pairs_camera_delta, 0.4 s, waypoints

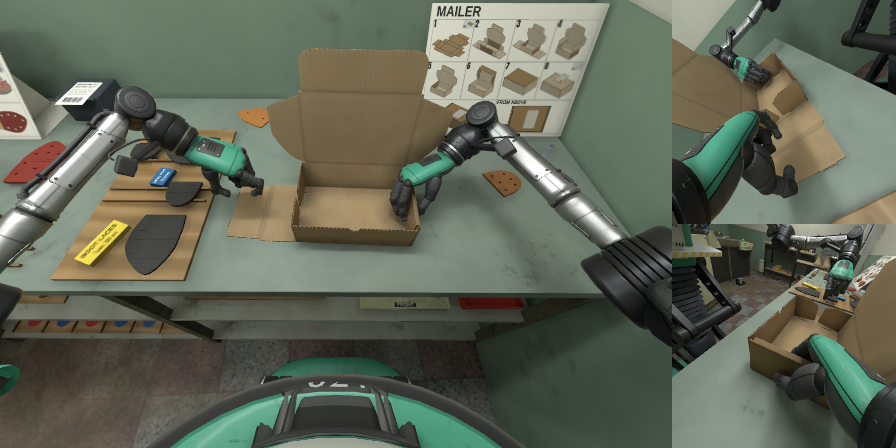R 162 -18 553, -9 87 49, -99 -1 -15, 2, tips 19 43 123, 16 60 125, 3 59 124, -13 57 121, -28 56 109. L -202 -61 550, 8 56 83, -99 -1 10, 28, tips 15 -17 110, 16 -77 110, 6 -43 74, -10 -41 66, -21 -39 60. Base. Head 0 50. Camera 479, 0 -55 -83

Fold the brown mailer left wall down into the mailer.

R: position x=+3 y=+8 z=+10 rotation rx=-3.7 ry=+1.1 rz=+0.5 grip=-2 thumb thumb_x=+1 thumb_y=+33 thumb_z=-20 index index_x=+4 index_y=-23 index_z=-9 middle middle_x=+1 middle_y=-8 middle_z=-4 ring ring_x=+0 ring_y=-3 ring_z=-1 little little_x=+1 little_y=+0 little_z=+0 | L: position x=-5 y=+6 z=+16 rotation rx=-0.1 ry=-0.1 rz=+0.0 grip=+2 thumb thumb_x=+0 thumb_y=+2 thumb_z=-2 index index_x=+0 index_y=-2 index_z=-2 ring ring_x=+0 ring_y=+1 ring_z=+0 little little_x=+0 little_y=+0 little_z=+0 | base forward=+0 left=+0 turn_left=+0.0 | head pan=-0.1 tilt=+0.0
